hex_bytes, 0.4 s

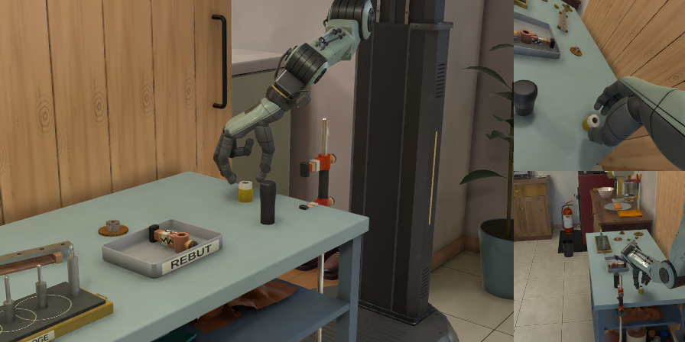R -20 425 1451, 0 100 0, -100 0 -2, 40, tips 19 27 149, 31 86 149, 8 85 150, -14 49 79. Camera 482, 0 28 96, 100 -1 0

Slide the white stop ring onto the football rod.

8038048AF800800800BF280383C8018007DD80D7FF7A8800800800800
